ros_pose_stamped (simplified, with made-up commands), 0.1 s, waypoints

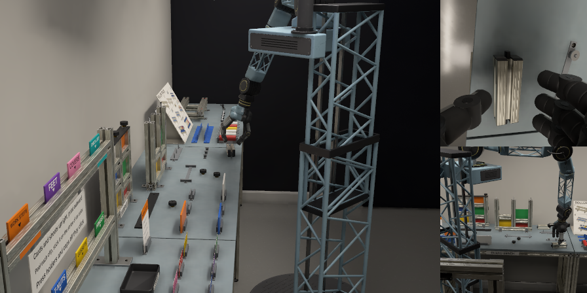R 670 -187 864, 19 24 -95, 61 73 30, 51, tips 0 -39 176, 30 36 178, 0 36 178, -30 36 178. Base. Camera -1246 1716 1621, 70 -66 -28, -69 -73 1
pose: {position: {x: 0.6703, y: -0.1874, z: 0.8638}, orientation: {x: 0.335, y: 0.930, z: 0.145, w: 0.051}}
gripper: {position: 0.0515}
thumb: {thumb_x: 0.0000, thumb_y: -0.0386, thumb_z: 0.1760}
index: {index_x: 0.0303, index_y: 0.0363, index_z: 0.1781}
middle: {middle_x: 0.0000, middle_y: 0.0362, middle_z: 0.1783}
ring: {ring_x: -0.0303, ring_y: 0.0363, ring_z: 0.1784}
base: {forward: 0.0000, left: 0.0000, turn_left: 0.000}

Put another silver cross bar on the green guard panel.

pose: {position: {x: 0.6773, y: -0.1888, z: 0.8511}, orientation: {x: 0.335, y: 0.930, z: 0.145, w: 0.051}}
gripper: {position: 0.0518}
thumb: {thumb_x: 0.0000, thumb_y: -0.0387, thumb_z: 0.1760}
index: {index_x: 0.0303, index_y: 0.0362, index_z: 0.1780}
middle: {middle_x: 0.0000, middle_y: 0.0366, middle_z: 0.1782}
ring: {ring_x: -0.0303, ring_y: 0.0362, ring_z: 0.1784}
base: {forward: 0.0011, left: 0.0000, turn_left: 0.001}
